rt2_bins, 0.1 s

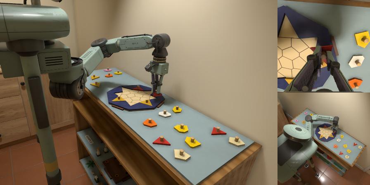R 648 -71 85, 0 -1 -100, 10 -99 1, 11. Base. Camera 71 -745 457, 52 75 -41, 84 -55 5

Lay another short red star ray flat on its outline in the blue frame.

0 130 136 126 129 128 127 255 128 128 128
